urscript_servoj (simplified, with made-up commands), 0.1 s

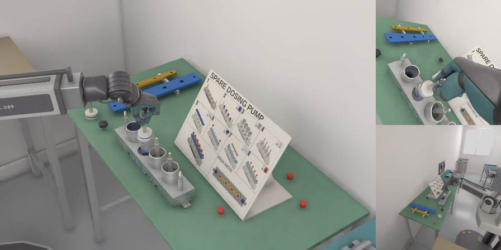R joints 25 93 35 30 -71 -55, 606 -153 174, -1 0 -100, 90 44 -1, 3, tips 13 38 122, 21 59 122, 4 51 120, -8 31 78, -18 32 70. Torso joints 695. Base. Camera 88 -1390 1220, 38 68 -63, 87 -49 -1
servoj([0.4353, 1.6281, 0.035, 0.5157, -1.2434, -0.9630])
rq_move(248)
set_thumb([0.013, 0.038, 0.122])
set_index([0.021, 0.059, 0.122])
set_middle([0.004, 0.051, 0.120])
set_ring([-0.008, 0.031, 0.078])
set_little([-0.018, 0.032, 0.070])
set_torso([0.695])
set_base([0.000, 0.000, 0.0000])

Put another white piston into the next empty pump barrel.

servoj([0.4342, 1.6138, 0.036, 0.5121, -1.2356, -0.9677])
rq_move(255)
set_thumb([0.015, 0.053, 0.117])
set_index([0.021, 0.051, 0.120])
set_middle([0.004, 0.047, 0.118])
set_ring([-0.009, 0.031, 0.079])
set_little([-0.018, 0.032, 0.071])
